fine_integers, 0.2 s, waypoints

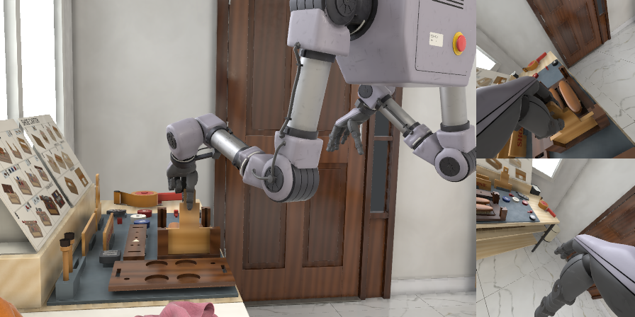R 380 -301 293, 0 0 -100, 100 0 0, 96, tips 15 -12 123, 26 105 124, 5 106 125, -16 106 122, -40 102 103. L 483 223 161, 0 -5 -100, -87 50 -3, 8, tips 15 -33 124, 21 -57 126, 5 -57 125, -12 -43 56, -28 -41 51. Base. Camera -586 942 438, 76 -63 -12, -64 -77 2
37990,-30089,29263,22213,22214,-6,9600,1501,-1207,12305,2592,10543,12444,500,10633,12532,-1610,10619,12174,-3972,10202,10318,48304,22253,16077,15640,-26971,694,841,1477,-3339,12409,2126,-5659,12581,500,-5700,12495,-1179,-4301,5574,-2782,-4053,5110,0,0,0

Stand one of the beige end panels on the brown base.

38024,-30075,29267,22211,22217,0,9600,1499,-1201,12307,2591,10539,12445,500,10631,12533,-1610,10615,12175,-3972,10200,10320,48265,22270,16027,15697,-27001,505,2324,1477,-2739,12409,2217,-6579,12518,500,-6493,12536,-1179,-4001,6174,-2782,-3953,5510,-3,-23,7
